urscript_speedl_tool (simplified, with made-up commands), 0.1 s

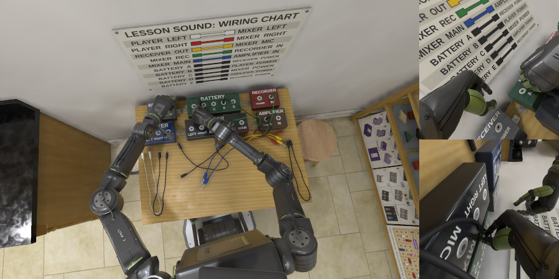R -47 1086 388, 0 62 79, -100 -5 4, 0, tips 14 39 125, 16 55 126, 6 43 70, -10 41 62, -21 39 56. L -170 1006 387, 20 88 43, -38 48 -80, 6, tips 15 -32 124, 15 -62 126, 6 -43 74, -10 -40 66, -22 -39 60. Base. Camera 1965, 0 98 21, 100 0 0

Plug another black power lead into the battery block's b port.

right: speedl(in_tool([-0.006, -0.004, -0.002, 0.00, 0.00, 0.00]), a=5)
right: rq_move(247)
right: set_thumb([0.000, 0.055, 0.010])
right: set_index([0.008, -0.057, 0.010])
right: set_middle([0.000, 0.000, 0.000])
right: set_ring([0.001, -0.001, 0.012])
right: set_little([0.003, -0.005, 0.024])
left: speedl(in_tool([0.000, 0.000, 0.000, 0.00, 0.00, 0.00]), a=5)
left: rq_move(239)
left: set_thumb([0.000, 0.000, 0.000])
left: set_index([0.000, 0.000, 0.000])
left: set_middle([0.000, 0.000, 0.000])
left: set_ring([0.000, 0.000, 0.000])
left: set_little([0.000, 0.000, 0.000])
set_base([0.000, 0.000, 0.00])
